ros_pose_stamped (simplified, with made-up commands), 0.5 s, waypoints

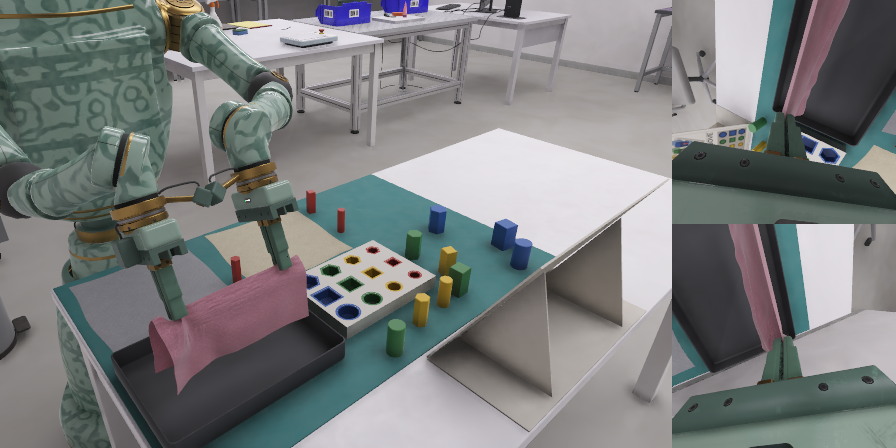R 656 -106 928, 43 0 -90, 90 -1 43, 2. L 658 71 930, 43 -1 -90, -90 1 -43, 2. Base. Camera 1198 -311 1367, -64 59 -49, 67 74 1
right_pose: {position: {x: 0.6560, y: -0.1059, z: 0.9285}, orientation: {x: 0.692, y: 0.687, z: 0.158, w: 0.156}}
right_gripper: {position: 0.0021}
left_pose: {position: {x: 0.6584, y: 0.0707, z: 0.9297}, orientation: {x: -0.685, y: 0.694, z: -0.159, w: 0.155}}
left_gripper: {position: 0.0021}
base: {forward: 0.0000, left: 0.0000, turn_left: 0.000}

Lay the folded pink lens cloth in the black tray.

right_pose: {position: {x: 0.7035, y: -0.1110, z: 0.8811}, orientation: {x: 0.691, y: 0.682, z: 0.168, w: 0.170}}
right_gripper: {position: 0.0048}
left_pose: {position: {x: 0.7067, y: 0.0661, z: 0.8830}, orientation: {x: -0.682, y: 0.691, z: -0.173, w: 0.167}}
left_gripper: {position: 0.0043}
base: {forward: 0.0000, left: -0.0002, turn_left: 0.000}
